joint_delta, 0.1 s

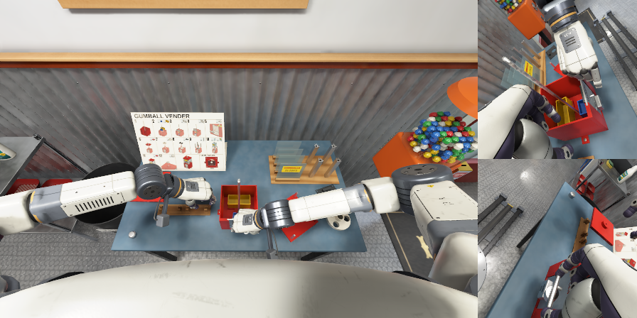R joints 53 34 -113 111 28 -36 17, 294 -26 138, 5 -10 -99, 9 99 -9, 30, tips 14 17 124, 15 78 125, 7 45 62, -10 43 56, -22 41 51. L joints 42 57 -81 119 61 -39 -15, 361 119 232, 0 -1 -100, -25 97 -1, 21, tips 15 -21 124, 15 -72 126, 6 -43 74, -10 -40 66, -21 -39 59. Torso joints 946. Base. Head 0 56. Camera 121 -1 865, 56 0 -83, 0 -100 0

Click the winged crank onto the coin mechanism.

R409511541520296441533485t502521496i502479496m500500500r500500500l500500500 L500500500500499499501499t500501500i499500500m500500500r500500500l500500499 E500500
